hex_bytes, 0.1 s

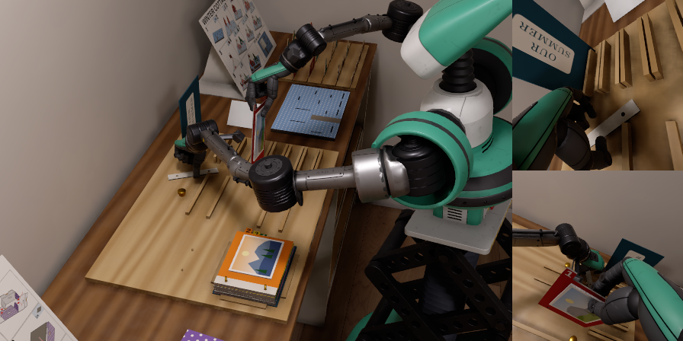R 13 887 1445, -10 95 -30, -96 -1 28, 0, tips 15 38 124, 24 53 126, 6 54 125, -10 43 56, -22 42 51. L -171 1096 1470, -16 99 -4, 24 0 -97, 18, tips 17 -24 106, 17 -70 107, 7 -44 74, -10 -41 66, -21 -39 60. Base. Camera 1923, 0 60 80, 100 0 0

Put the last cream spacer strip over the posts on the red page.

800800800800800800FFF8008008008008008008008008008008008008008008008087F782D800800800CEB800800800800800800800800800800800800800800800800800800
